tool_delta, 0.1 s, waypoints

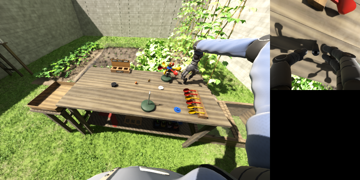R 579 616 816, 0 100 0, -98 0 -18, 48, tips 0 -36 176, 15 34 178, -15 34 178. Base. Camera 1510, 0 70 72, 100 1 0

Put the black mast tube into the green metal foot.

R500500500500500500499t500501500i500500500m500500500 B500500500
